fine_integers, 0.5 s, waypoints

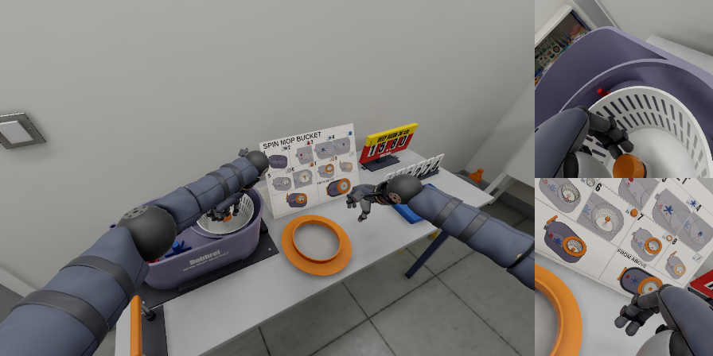R 579 -351 125, 0 0 -100, 100 5 0, 43, tips 15 17 124, 24 76 126, 6 75 125, -10 40 65, -21 39 59. L 611 75 124, 0 -1 -100, 16 -99 1, 38, tips 15 -20 125, 23 -73 126, 6 -73 125, -10 -40 66, -22 -40 59. Base. Camera 135 -9 675, 76 -8 -65, -11 -99 0
57881,-35115,12483,-21620,-22779,16,4336,1474,1734,12447,2393,7601,12571,603,7539,12537,-995,3987,6547,-2124,3882,5947,61087,7539,12414,31255,2585,-50,3760,1493,-2031,12458,2330,-7286,12572,625,-7295,12491,-966,-4017,6571,-2168,-3955,5899,0,0,0

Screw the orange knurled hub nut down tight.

57852,-35110,12468,-21620,-22779,13,4337,1479,1779,12460,2387,7562,12593,599,7478,12539,-996,3974,6539,-2096,3888,5905,61089,7529,12405,31258,2557,-49,1253,1548,-3030,12337,2356,-6319,12468,624,-6576,12546,-965,-4012,6492,-2149,-3958,5908,2,0,2
